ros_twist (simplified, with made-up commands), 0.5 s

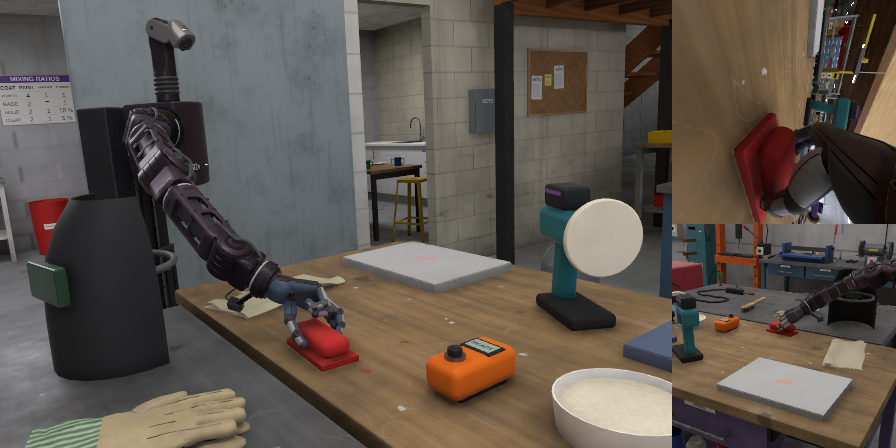R 575 -582 28, 50 -56 -66, 75 66 0, 49, tips 12 7 104, 20 70 105, 5 67 106, -8 34 56, -18 32 50. Camera 785 -1381 363, -21 96 -18, 98 20 -6

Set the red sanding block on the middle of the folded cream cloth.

twist: {linear: {x: 0.000, y: 0.000, z: 0.000}, angular: {x: 0.00, y: 0.00, z: 0.00}}
gripper: {position: 0.026}
thumb: {thumb_x: 0.009, thumb_y: 0.075, thumb_z: -0.026}
index: {index_x: -0.004, index_y: -0.046, index_z: -0.010}
middle: {middle_x: -0.001, middle_y: -0.037, middle_z: -0.014}
ring: {ring_x: 0.000, ring_y: 0.000, ring_z: -0.010}
little: {little_x: 0.001, little_y: 0.001, little_z: -0.006}
